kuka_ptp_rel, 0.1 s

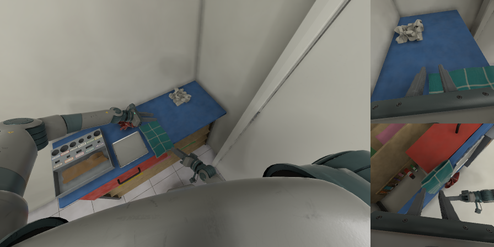R joints -22 10 -26 103 31 -14 25, 423 -15 812, 75 53 -39, -3 61 79, 38. L joints 64 33 -110 72 -35 16 -82, 677 97 851, 27 -69 -67, -93 -38 1, 37. Torso joints 898. Base. Head -12 58. Camera 121 -14 1608, 51 -11 -85, -21 -98 0

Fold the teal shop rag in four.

R: PTP_REL {A1 0.23, A2 0.16, A3 -1.61, A4 -1.85, A5 1.62, A6 4.23, A7 1.05}
R: GRIP(40.9)
L: PTP_REL {A1 1.22, A2 1.22, A3 -1.26, A4 2.00, A5 -0.35, A6 -1.64, A7 1.79}
L: GRIP(40.4)
